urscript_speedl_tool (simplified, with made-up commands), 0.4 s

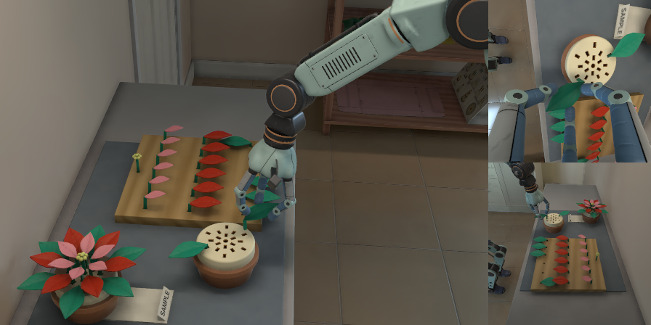R 48 832 1002, -20 97 -10, -83 -12 54, 42, tips 0 -30 146, 25 14 147, -24 15 147. Base. Camera 976, 1 59 81, 100 -2 0

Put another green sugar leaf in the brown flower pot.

speedl(in_tool([0.003, -0.002, 0.002, 0.00, 0.00, 0.00]), a=5)
rq_move(185)
set_thumb([0.000, 0.000, 0.000])
set_index([0.000, 0.000, 0.000])
set_middle([0.000, 0.000, 0.000])
set_base([0.000, 0.000, 0.000])
